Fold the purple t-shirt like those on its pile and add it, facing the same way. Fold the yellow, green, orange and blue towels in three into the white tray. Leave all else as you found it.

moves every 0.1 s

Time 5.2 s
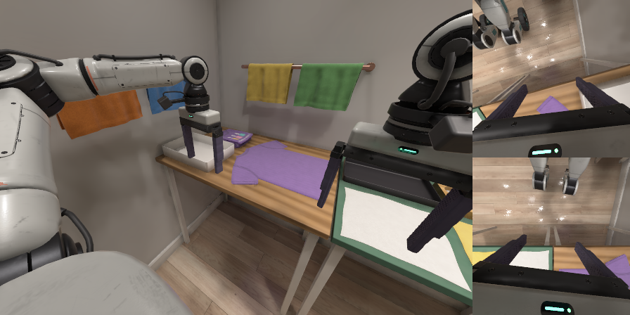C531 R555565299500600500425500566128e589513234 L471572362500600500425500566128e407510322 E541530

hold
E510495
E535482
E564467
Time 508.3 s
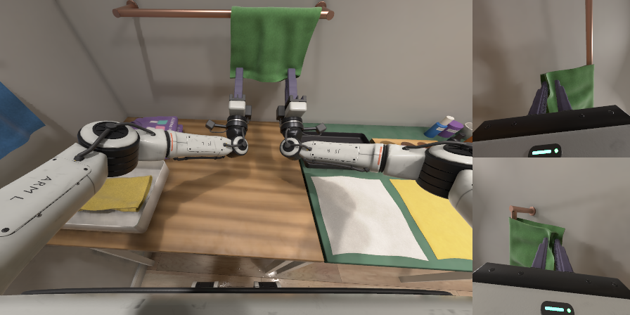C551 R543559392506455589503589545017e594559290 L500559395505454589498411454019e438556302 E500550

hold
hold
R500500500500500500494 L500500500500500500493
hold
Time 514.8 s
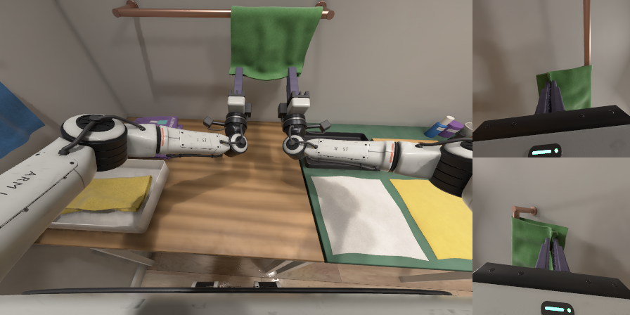C551 R543555389505460592503592540008e597556289 L500556392507460592497408460002e434552302 E500550

R499486488492499500500e516484494 L498486487492501501500
R499486487492499500500 L498485487492501501500
R498485486492499500500 L498485486492501501500
R498485485491499500500 L498485485491501501500e485478500
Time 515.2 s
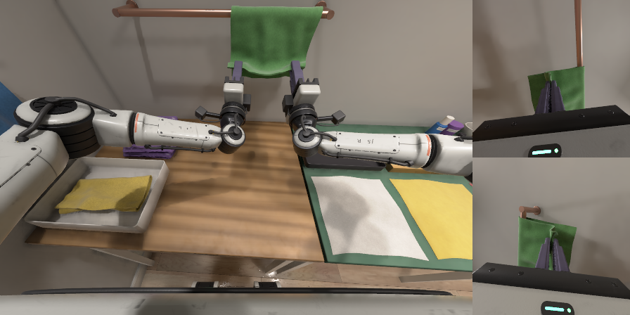C551 R542549383504473596502596527008e603549286 L499549386509473596499404473002e425544303 E500550

R498484484491498501500 L498484484491501500500
R497484483491498501500 L498483483491501500500
R496484482490499500500 L497483482490501501500
R496483481490499500500e507479495 L496483481489501501500
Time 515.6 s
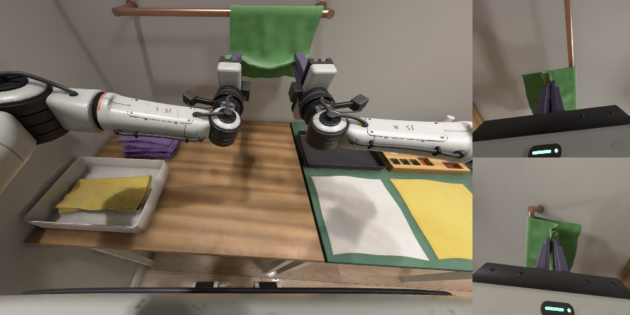C551 R540541375501488599501599512008e609542282 L498541378511487599499401487002e418535302 E500550

R496482480490499501500 L496483480489501501500
R496482479489499501500 L496483479490501501500
R496484479489499500500 L495484479490501500500
R496485479489499500500 L495485479489501500500
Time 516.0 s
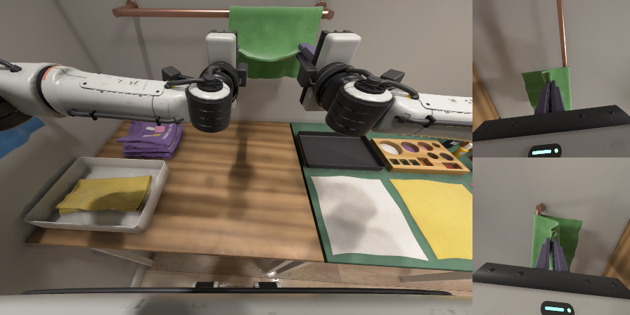C551 R539534366500504600500600496008e612533280 L495534368513503599500400503002e412527300 E500550

R495487478489499501500 L496486479488500501500
R495488478489500501500 L496487479488500501500e494479494
R496488479489500501500 L495488479489501500500
R495489478488499501500e499479497 L495489478489501500500
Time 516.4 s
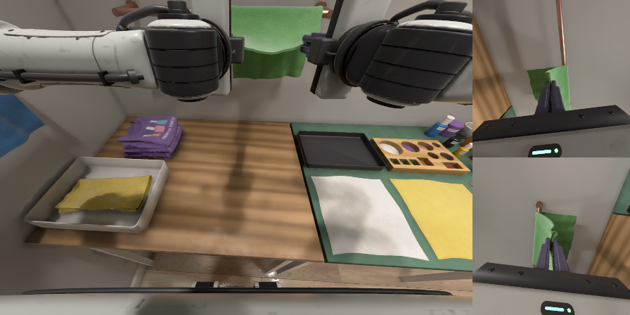C551 R536528356498521598499598479008e611525279 L493528359514521597501402521002e409518297 E500550

R495490478488499501500e498479497 L495490478488500500500
R496490478489499501500e496482498 L495490478488500500500
R496491479489499501500e496483498 L495491478489501501500
R495492478489499501500 L495492478489501501500
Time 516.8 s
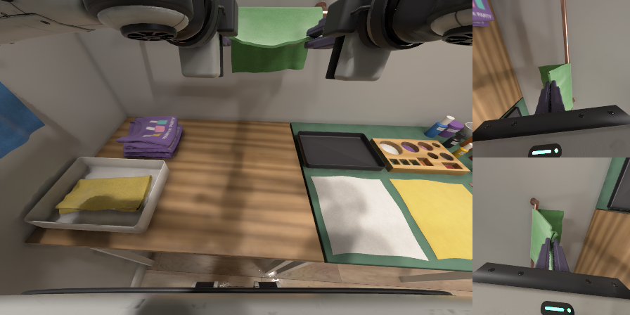C551 R535524347496535593498593465008e610516278 L491524350515535592502406535002e407512294 E500550

R495493478489499501500 L495493478489501500500
R495493479489500501500 L495493478489501500500
R495494479490500501500 L495494479489501500500
R495494479490499501500 L495494480490501500500
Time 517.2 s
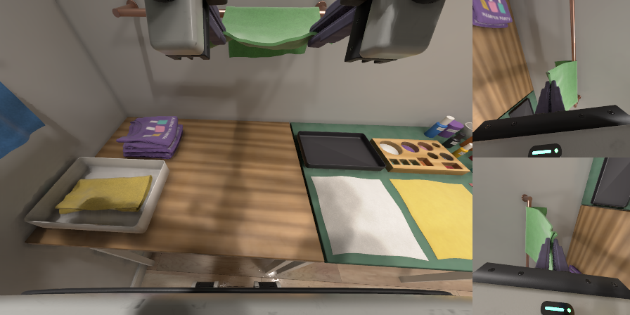C551 R532521336494552586497586448008e607510278 L489521339517552584503415552002e406508292 E500550

R496494479490499501500 L496494480490500500500
R495495480491499501500 L496495480490500500500
R495496481491499501500 L496495481491501500500e497486491
R496497482491500501500e496485494 L495496482492501500500e494483488
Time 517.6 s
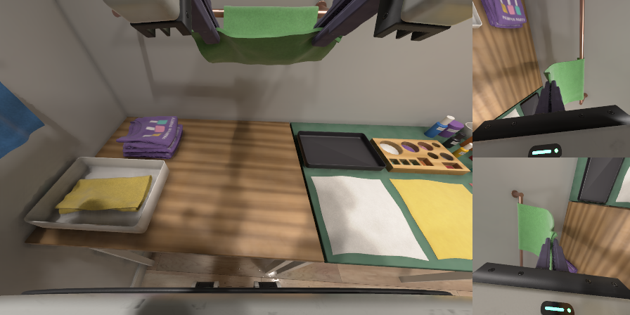C551 R530519328492562578496578438007e605506278 L487519331517562577504422562002e406503290 E500550

R495496482492500501500e498482490 L495496482492500500500e496486490
R496496483493499501500e497486494 L496497483492500500500e496488491
R496498485493499501500e497492498 L497498485492501500500e495487490
R498499491 L498499491e497492493
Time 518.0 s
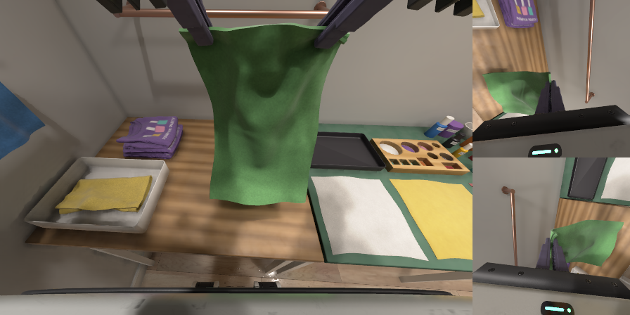C551 R528518320490571570496570429007e604500275 L485518323518571568504430571002e403497285 E500550

hold
R500500500499500500500 L500500500
hold
hold
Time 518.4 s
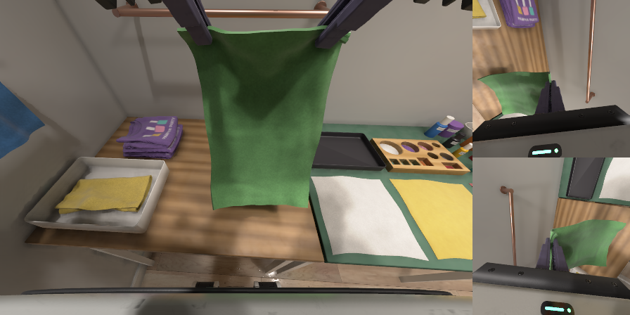C551 R528517320490571569496569428007e603499275 L485517323518571568505430571002e403497285 E500550

hold
hold
L500500500499500500500
hold
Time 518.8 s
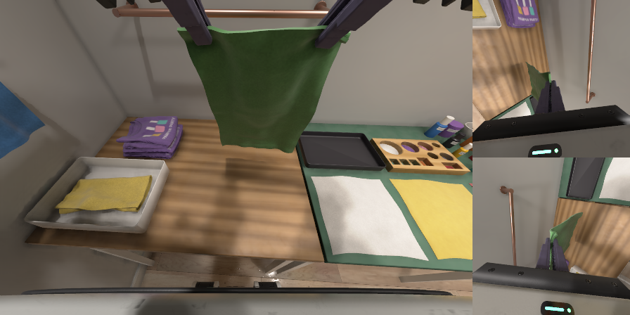C551 R528517320490571569496569428007e603499275 L485517323518571568505431572002e403497285 E500550

hold
hold
hold
hold
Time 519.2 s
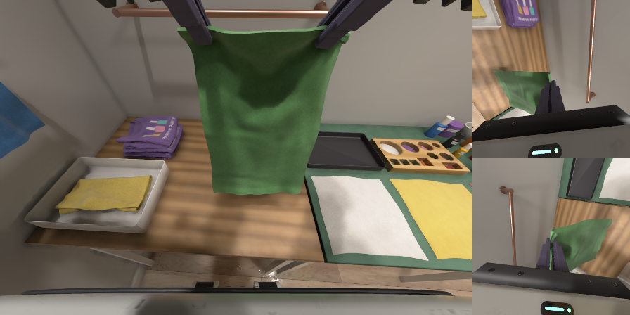C551 R528517320490571569496569428007e603499275 L485517323518571568505431572002e403497285 E500550

hold
hold
hold
hold
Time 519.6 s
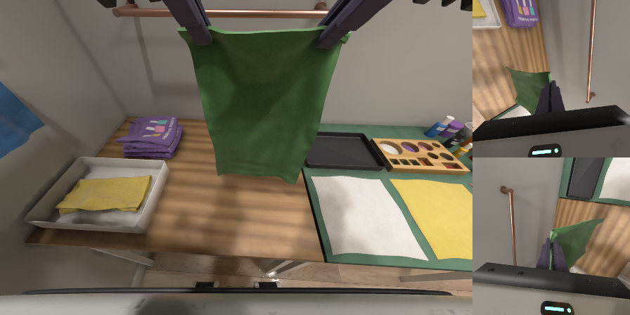C551 R528517320490571569496569428007e603499275 L485517323518571568505431572002e403497285 E500550

hold
hold
hold
hold
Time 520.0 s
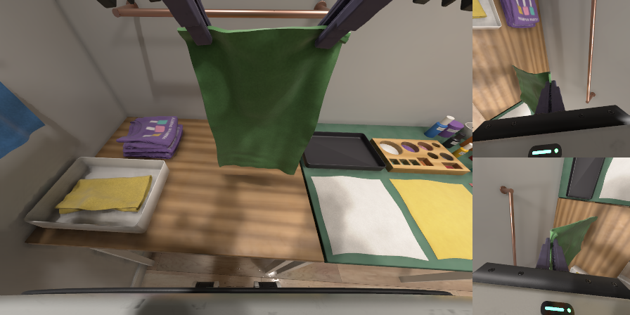C551 R528517320490571569496569428007e603499275 L485517323518571568505431572002e403497285 E500550

hold
hold
hold
hold
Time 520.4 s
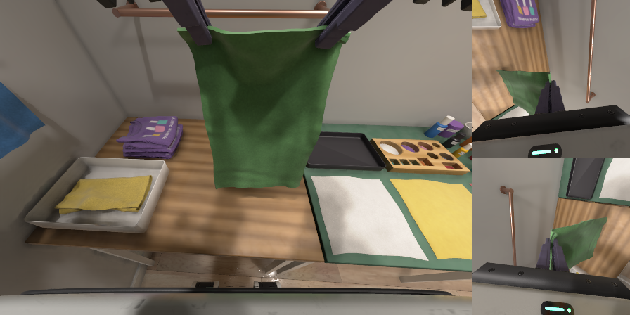C551 R528517320490571569496569428007e603499275 L485517323518571568505431572002e403497285 E500550

hold
hold
hold
hold
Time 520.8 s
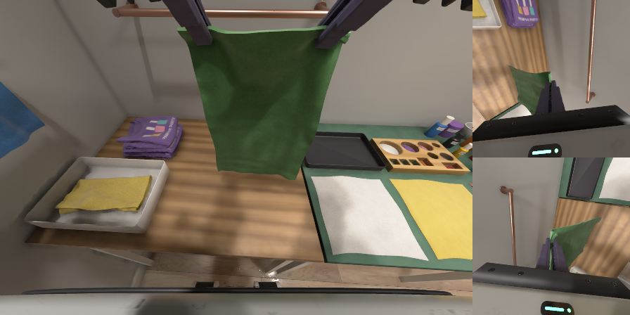C551 R528517320490571569496569428007e603499275 L485517323518571568505431572002e403497285 E500550

hold
hold
hold
hold
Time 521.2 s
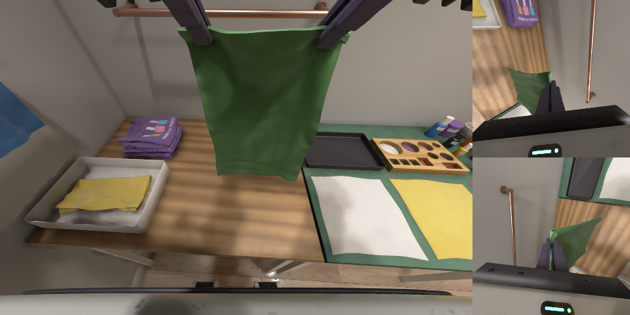C551 R528517320490571569496569428007e603499275 L485517323518571568505431572002e403497285 E500550

hold
hold
hold
hold
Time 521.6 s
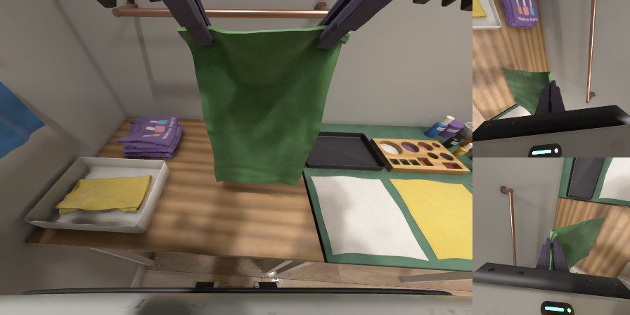C551 R528517320490571569496569428007e603499275 L485517323518571568505431572002e403497285 E500550

hold
hold
hold
hold
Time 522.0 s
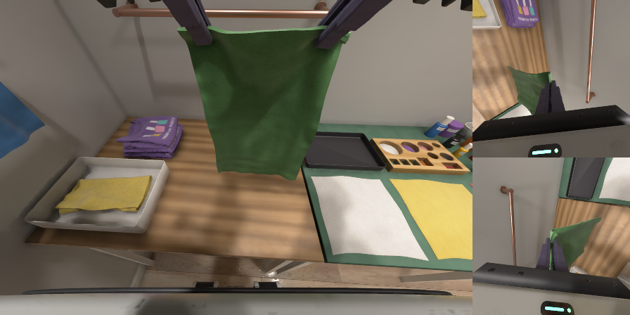C551 R528517320490571569496569428007e603499275 L485517323518571568505431572002e403497285 E500550

hold
hold
hold
hold
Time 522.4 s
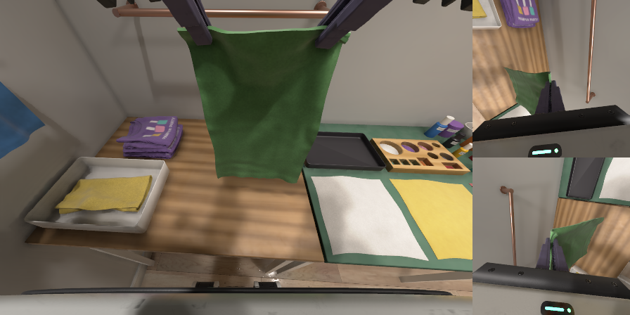C551 R528517320490571569496569428007e603499275 L485517323518571568505431572002e403497285 E500550

hold
hold
hold
hold
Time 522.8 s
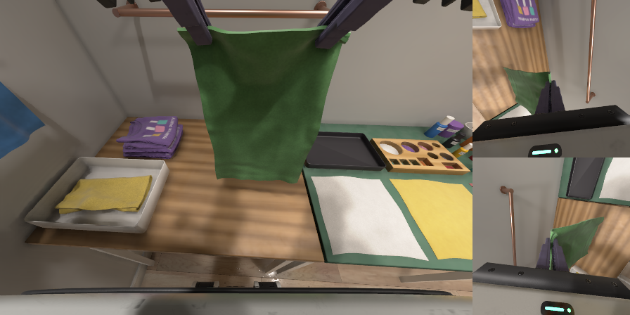C551 R528517320490571569496569428007e603499275 L485517323518571568505431572002e403497285 E500550

hold
hold
hold
hold
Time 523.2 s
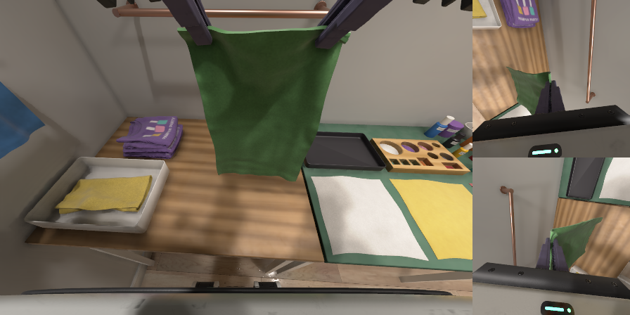C551 R528517320490571569496569428007e603499275 L485517323518571568505431572002e403497285 E500550

hold
hold
hold
hold
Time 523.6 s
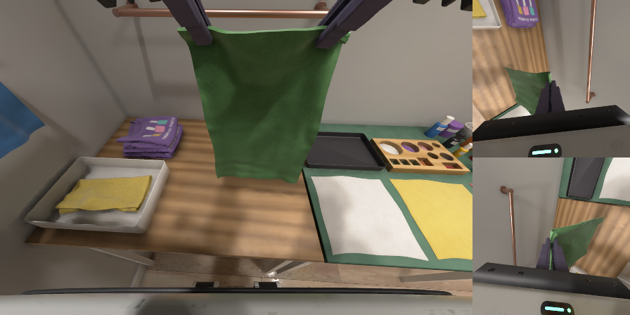C551 R528517320490571569496569428007e603499275 L485517323518571568505431572002e403497285 E500550

hold
hold
hold
hold
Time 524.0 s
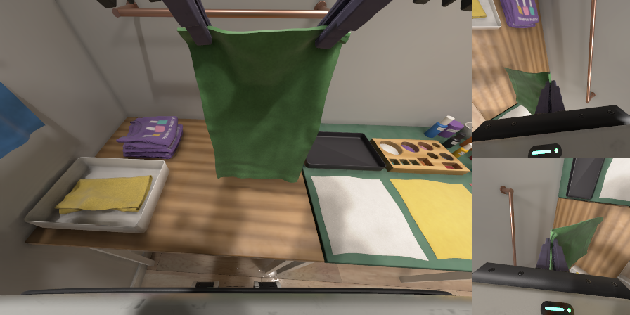C551 R528517320490571569496569428007e603499275 L485517323518571568505431572002e403497285 E500550

hold
hold
hold
hold
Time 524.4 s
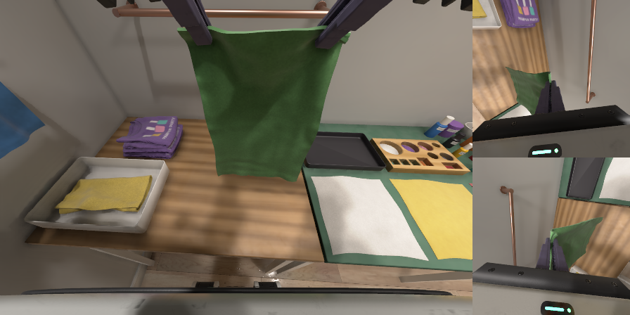C551 R528517320490571569496569428007e603499275 L485517323518571568505431572002e403497285 E500550

hold
hold
hold
hold
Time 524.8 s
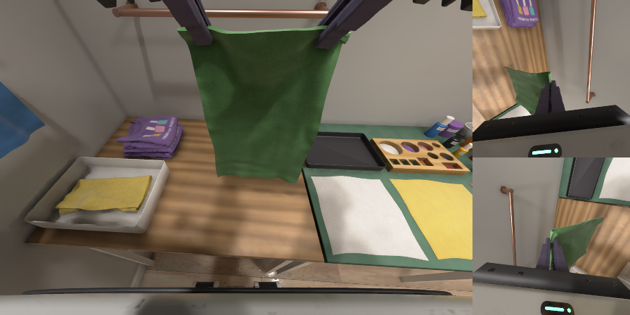C551 R528517320490571569496569428007e603499275 L485517323518571568505431572002e403497285 E500550

hold
hold
hold
hold
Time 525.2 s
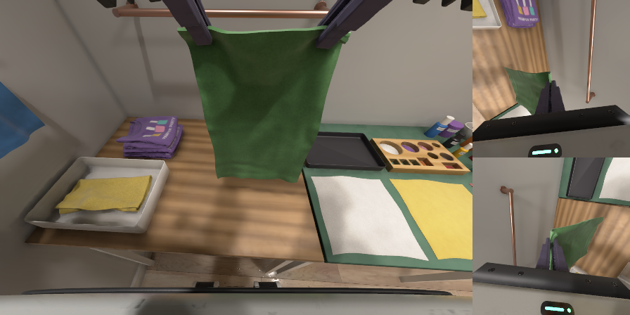C551 R528517320490571569496569428007e603499275 L485517323518571568505431572002e403497285 E500550

hold
hold
hold
hold
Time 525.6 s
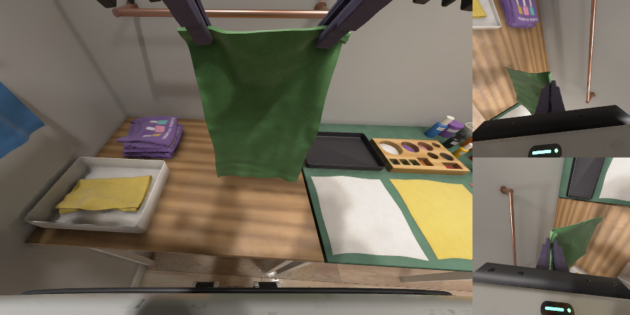C551 R528517320490571569496569428007e603499275 L485517323518571568505431572002e403497285 E500550

hold
hold
hold
hold
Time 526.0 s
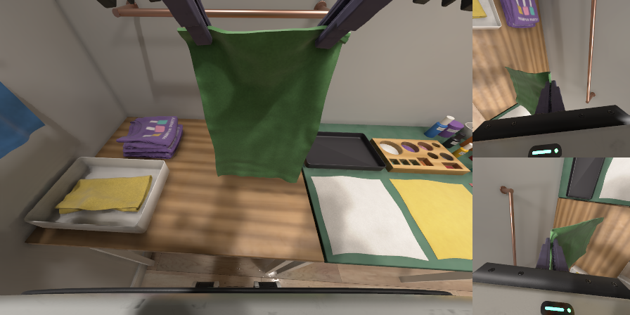C551 R528517320490571569496569428007e603499275 L485517323518571568505431572002e403497285 E500550

R499500508501500500500 L499500508501500500500
R498500515502500500500 L498500515502500500500
R498501518503501500500 L497502518502499500500
R497501518503501499500 L497502518503499500500
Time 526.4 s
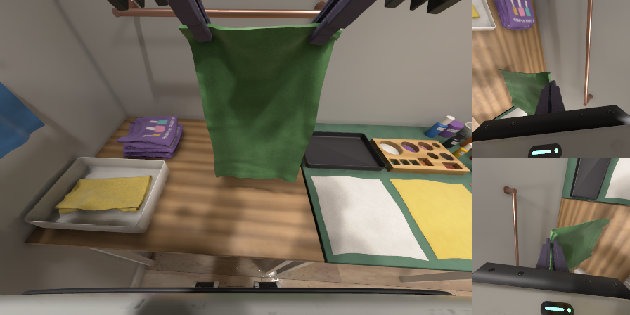C551 R527518326491569572495572430007e602500277 L484518329518569570504429570002e403498285 E500550

R497501518503500499500 L497501518503500500500
R497502519503500500500 L497502519503500500500
R498503520503500500500 L497503520503500500500
R498503520503500500500 L497503520503500500500
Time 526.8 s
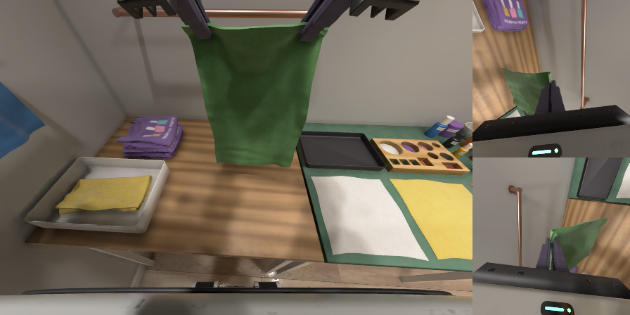C551 R526519335492566574496574433007e601502279 L483519338518566573504426567002e401501287 E500550

R497503520503501500500 L497503520503499500500
R497503520503500499500 L497503520503499500500
R498504522503500499500 L497504522503500500500
R498505525503500500500 L497505525503500500500e497506501
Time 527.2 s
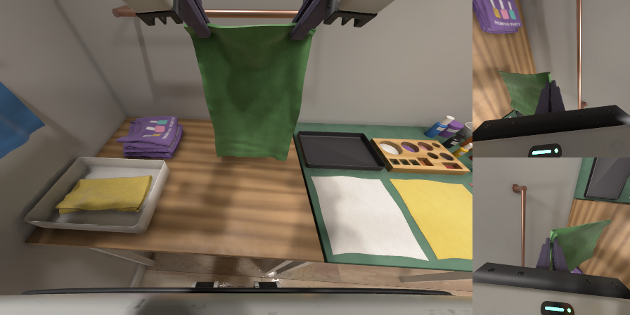C551 R525521345493563577496577436006e599504282 L482521347517563576504423563002e401505288 E500550

R497506526503500500500 L498506526503500500500
R497507526504500500500e497505505 L498507526503500500500
R497508523504500500500 L498509523503500500500
R498511519503500500500 L497510519503500500500
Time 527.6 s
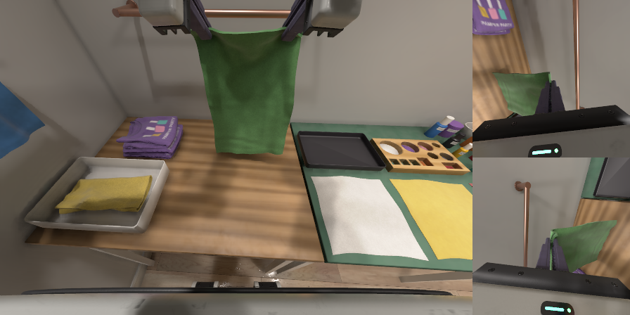C551 R524524356493560580496580440006e598507284 L481524358516560578504421561002e400508289 E500550

R498515513502500500500 L497514512503500499500
R498518506 L498519506
R499521500 L498522501500500500500
R499522497499499501500 L499522496498501500500
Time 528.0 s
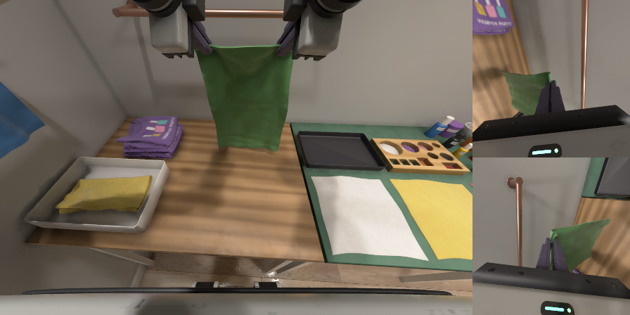C551 R523532358493559581496581441006e598512286 L480532361517559579504420559002e398513290 E500550

R499521489497499501500 L499520488497501500500
R499518480495499501500 L499518481495501500500
R499516476494500501500 L499516477494500500500
R499516476494500501500e503499497 L499516476494500500500
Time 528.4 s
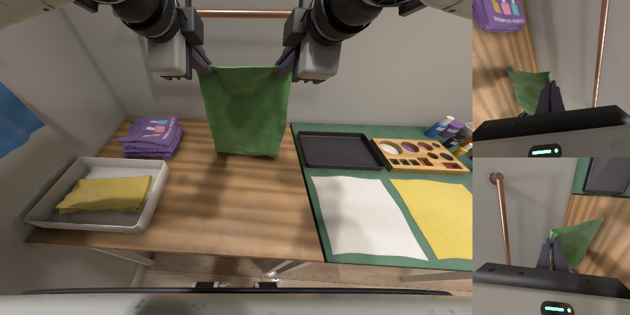C551 R522541349491564576495576435007e600514286 L479541352518565574504424565002e396516290 E500550

R499517477494500500500 L498516477494500500500
R499516478494500500500 L498516478494500500500
R498516479493500500500 L499517479493500500500e497500498
R499517479493500500500 L499518479493500501500e497499498
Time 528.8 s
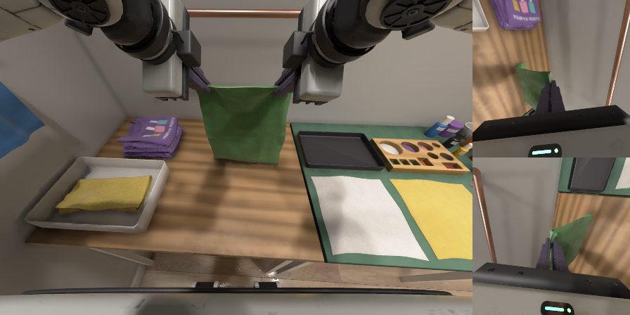C551 R522548339491571570495569428007e601515285 L478548342518571568504430572002e394517289 E500550

R499517479493500500500 L499517479493500501500
R499517479493500501500 L499517479493500500500
R499518480494500501500 L499517479493500500500
R499518480494500500500 L499517479494500501500
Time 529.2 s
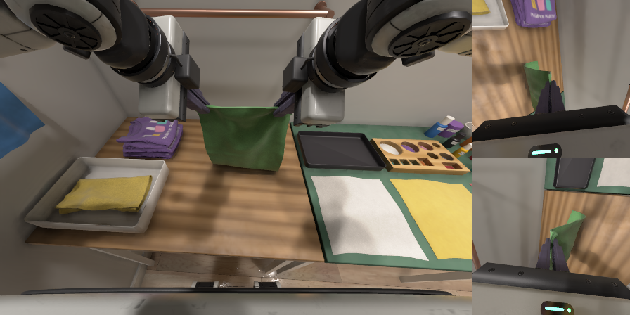C551 R521556330490577563495562422006e602517285 L478556333518577561504438578002e392518288 E500550

R499517480493500500500 L499517480493500501500
R498517480493500500500 L499518481493500500500
R498518481493500500500 L499518480493500500500
R499518480493500500500 L499517480493500501500
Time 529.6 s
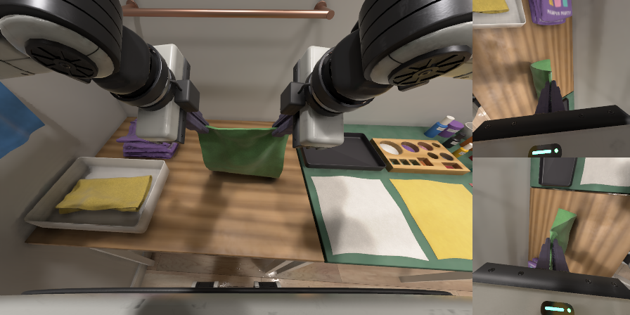C551 R521564321490583554495554416006e602519286 L477564324517583553505446584002e392520288 E500550

R500517481493500501500 L499517481492500501500
R499517481493500501500 L499518482492500500500
R498517482493500500500e500504502 L499518482493501500500
R498517482493499500500e500504501 L499517482494500500500
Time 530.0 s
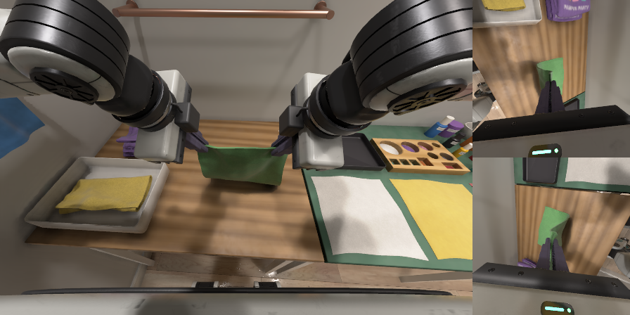C551 R520572313489588546494545411006e602521287 L477572316517588544506455589002e391523289 E500550

R499517483493500500500e501504501 L499517483493500501500
R500518484493500500500 L499517484493500501500
R499517485494500500500 L499517484493500500500
R499516485494500501500 L499517484493500500500
